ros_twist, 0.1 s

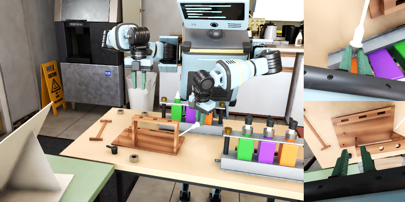R 499 -349 251, 0 0 -100, 17 99 0, 27. L 464 -82 83, -22 1 -97, -69 -71 15, 13. Base. Camera 1571 -187 576, -94 -9 -34, -10 99 0

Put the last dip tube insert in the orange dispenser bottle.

right_twist: {linear: {x: 0.000, y: 0.000, z: 0.000}, angular: {x: 0.00, y: 0.00, z: 0.00}}
right_gripper: {position: 0.027}
left_twist: {linear: {x: -0.018, y: -0.002, z: 0.209}, angular: {x: -0.24, y: 0.64, z: 0.86}}
left_gripper: {position: 0.000}
cmd_vel: {linear: {x: 0.000, y: 0.000}, angular: {z: 0.00}}
